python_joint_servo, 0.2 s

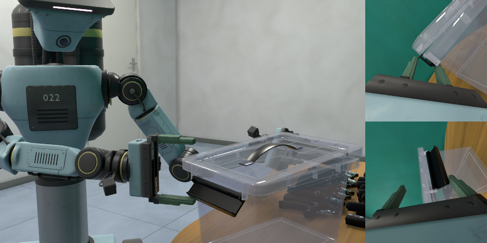R joints 66 -18 -74 45 -141 -1 -72, 565 317 179, 49 87 1, 1 0 -100, 110. L joints -5 30 49 95 102 -38 -129, 428 631 174, 98 7 18, 19 -43 -88, 42. Torso joints 12. Camera 1270 169 383, -97 19 -14, 19 98 -1
right.servo_j([1.144, -0.319, -1.291, 0.789, -2.465, -0.016, -1.256])
right.gripper.move(0.110)
left.servo_j([-0.083, 0.530, 0.847, 1.651, 1.784, -0.655, -2.258])
left.gripper.move(0.042)
torso.move(0.012)

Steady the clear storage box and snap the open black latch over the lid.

right.servo_j([1.164, -0.268, -1.290, 0.857, -2.450, 0.013, -1.244])
left.servo_j([-0.087, 0.534, 0.848, 1.653, 1.783, -0.657, -2.254])
left.gripper.move(0.033)
